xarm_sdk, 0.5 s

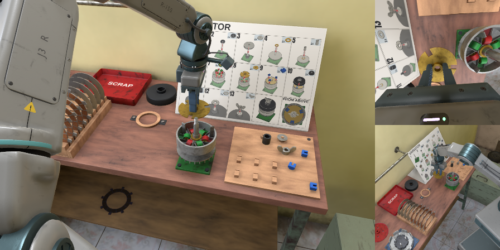R 624 152 99, 0 1 -100, -92 -38 0, 23. Camera 72 -212 578, 63 44 -64, 56 -83 -2
arm.set_servo_cartesian([623.8, 152.3, 99.0, -179.9, 0.3, -67.6])
arm.set_gripper_position(181)

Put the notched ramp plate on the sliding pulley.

arm.set_servo_cartesian([547.9, 99.3, 183.3, -180.0, 0.2, -61.4])
arm.set_gripper_position(108)
